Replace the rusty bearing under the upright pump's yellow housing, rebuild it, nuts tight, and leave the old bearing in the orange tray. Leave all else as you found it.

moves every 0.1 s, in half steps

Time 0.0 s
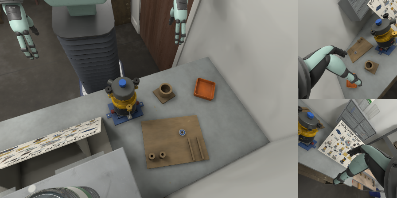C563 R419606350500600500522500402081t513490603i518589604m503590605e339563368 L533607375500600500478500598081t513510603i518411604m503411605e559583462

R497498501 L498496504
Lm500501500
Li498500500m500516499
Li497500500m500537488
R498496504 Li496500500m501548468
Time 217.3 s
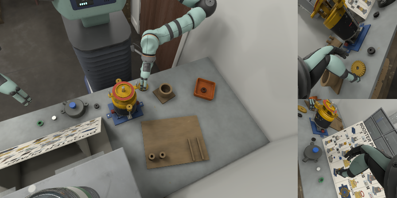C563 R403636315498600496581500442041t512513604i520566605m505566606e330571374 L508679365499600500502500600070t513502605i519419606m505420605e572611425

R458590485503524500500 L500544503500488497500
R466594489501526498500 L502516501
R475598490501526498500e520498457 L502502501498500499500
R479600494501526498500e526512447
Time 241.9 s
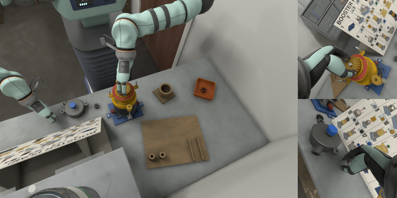C563 R408683317500600500573500432011t513527604i520550605m505550605e343586351 L488635332500600499499501600036t513485604i520436605m505437605e552585393

L500522503
hold
L502522501504500501500i500501500
Lm501499501
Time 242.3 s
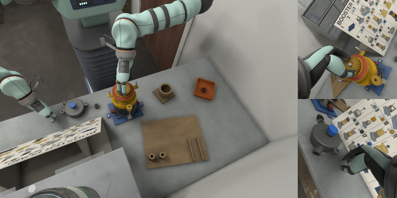C563 R408683317500600500573500432011t513527604i520550605m505550605e343587351 L488635331500600498499502600036t512485604i520436605m505437605e552586393

Lm501499501
R503482500 L502502504t500502500i501498500m501496501
R507456500 L502470504i501497501
R516430505 L516446502502496504500m501495501
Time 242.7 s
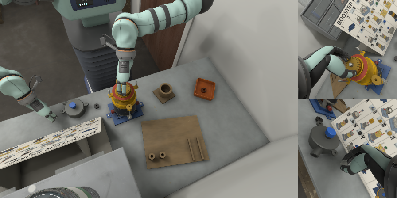C563 R409679317500600500573500432011t513527604i520550605m505550605e342584352 L488633331500600500499500600039t512487604i520435605m506434605e552584393

R530410510 L539448505500492510500i500499500m500499500
R545406514 L566464506499488514500
R559412515e519462492 L588478504499484517500m499502500
R569420513 L588492500498484516500
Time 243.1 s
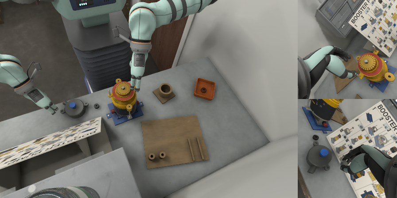C563 R418660319500600500573500431011t513527604i520550605m505550605e343574354 L501625332490599499490500599041t512487604i520434605m506433605e561581403

R574426512 L572506498497488513500
R577434514 L557522498499490512500
R582436515 L547538501497488513500
R583438516 L539552502496486515500
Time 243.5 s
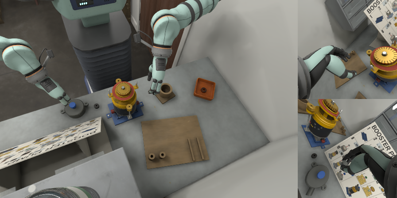C563 R435645321500600500573500431011t513527604i520550605m505550605e352568347 L514630331480598496481500598041t512488604i520434605m505435606e568587412

R587442519e575464465 L528566504496486515500
R589444518e581464467 L518568503496488512500
R591446517 L510560503496490512500
R589448518 L503540502497492508500
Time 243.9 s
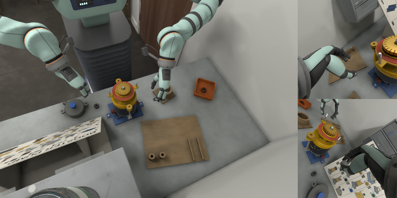C563 R455633325500600500573500432011t513527604i520550605m505550605e369561340 L519645331470595491472500596041t512488604i520434605m505435606e571597416

R588450517 L498516503
R589452518t500511497i498492497 L498500503
R592460518498500499500 L499496502500500500500
R588476517
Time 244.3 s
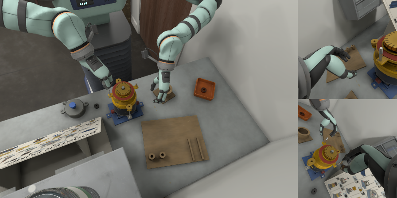C563 R476623329500600500573500431011t512526604i519550605m505550605e388554338 L518647331469595490470500595041t512488604i520434605m505435606e570599417

R576494516e581494499
R553516510
R528532506 L498496503
R508528503
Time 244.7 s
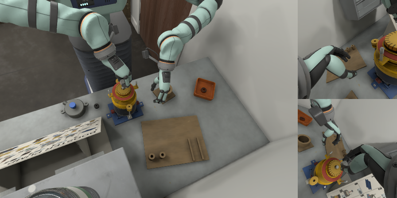C563 R489626331500600500573500431011t511526604i519550605m505550605e402555337 L519647331469595490470500595041t512488604i520434605m505435606e571599417

R499512502
hold
R498498503t502512496
hold
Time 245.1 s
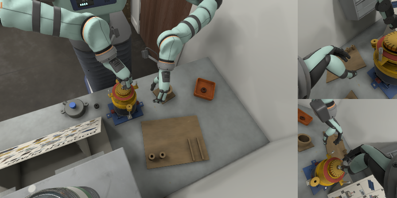C563 R489628331500600500573500431011t511526604i519550605m505550605e403556337 L519647331469595490470500595041t512488604i520434605m505435606e571599417

hold
hold
R494498501 L496498499
hold
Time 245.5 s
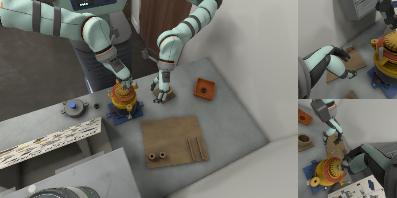C563 R488628331500600500573500432011t511527604i519550605m505550605e402556336 L518647331469595490470500595041t512488604i520434605m505435606e571599416

hold
L499496502
hold
R499498502
R496508502
R496518502
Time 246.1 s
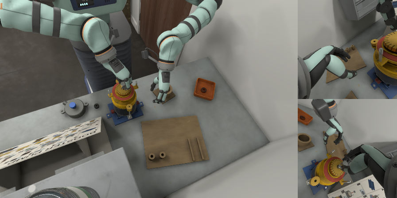C563 R488629331500600500573500431011t511527604i519550605m505550605e402557336 L518647331469595490470500595041t512488604i520434605m505435606e571599416

R496518502
R496514502
R499512502t503511497m500496498
R499512502
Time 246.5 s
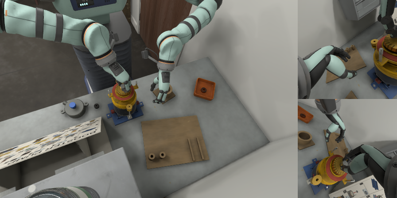C563 R488634331500600500573500432011t512526604i519550605m505550605e403559335 L518647330469595490470500595041t512488604i520434605m505435606e571599416

R499506502
R499500502
hold
hold
Rt501506498i500496499m500498499
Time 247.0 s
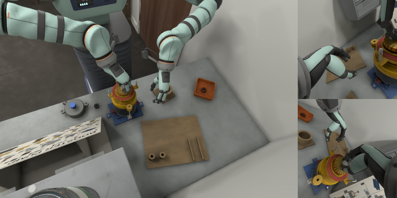C563 R488635331500600500573500431011t513526604i519550605m505549605e403560335 L518647331469595490470500595041t512488604i520434605m505435606e571599416

Rt499500500i500499500m500499500
Rt500499500i500501500m500501500
Rt500499500i499502500m500502500
Rt500498500i499503500m500503500
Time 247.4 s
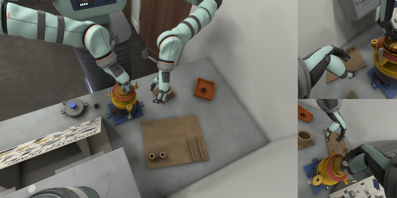C563 R488635331500600500573500431014t512524604i519552605m505550605e403560335 L518647331469595490470500595041t512488604i520434605m505435606e571599416

Rt500498500i500503500m500504500
Rt500497500
Rt501499500i500503500m500504500
Ri501502500
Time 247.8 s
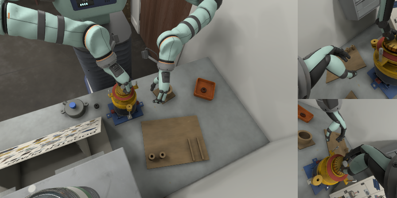C563 R488635331500600500573500431020t512522604i519555605m505554605e403560335 L518647331469595490470500595041t512488604i520434605m505435606e571599416

hold
Ri501501500
hold
R499490502
R499482502
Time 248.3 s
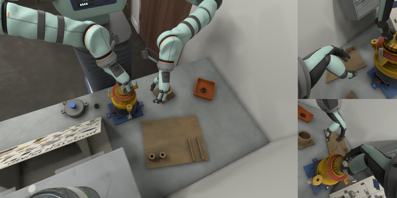C563 R488634331500600500573500431022t513522604i520556605m505556605e403560335 L518647331469595490470500595041t512488604i520434605m505435606e571599416

R496480502m500501501
R495484504
R495490504
hold
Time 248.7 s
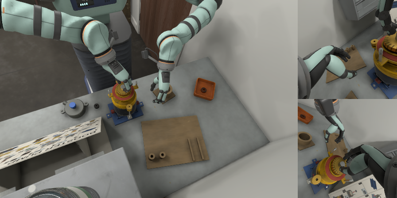C563 R487631331500600500573500431022t513522604i520557605m505557606e402558336 L518647331469595490470500595041t512488604i520434605m505435606e571599416

hold
hold
R500498503t500504500i500495500m500494500
R501498506
Ri500495500m500494500
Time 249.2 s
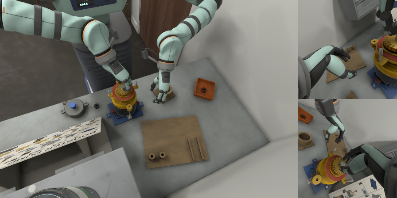C563 R488631331500600500573500431016t513524604i520553606m505553606e402558336 L518647331469595490470500595041t512488604i520434605m505435606e571599416

Rt500504501i500494500m500494500
Ri500494500m500494500
Rt500504500i500494500m500494499
Rt500506500i500494500m500494500
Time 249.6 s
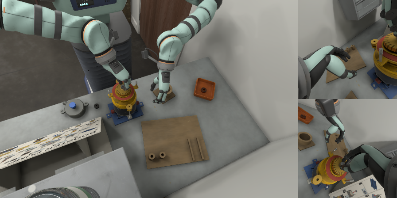C563 R488631332500600500573500431006t513528605i520547606m505546606e402558336 L518647331469595490470500595041t512488604i520434605m505435606e571599416

Rt500507500i500495500m500495500
R499506502t500506500
R498514503t500504499m500499499
R496520502t500508497i499495498m500497498
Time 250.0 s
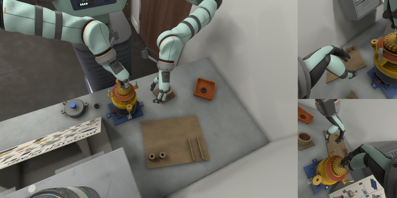C563 R488632332500600499573499432000t513533605i520543606m505541605e403558335 L518647331469595490470500595041t512488604i520434605m505435606e570599416

R497526500m500497499
R500524497t501508497i498495498
R498522496t501510497i498495498
R500522497t502511496i498495498m500499500
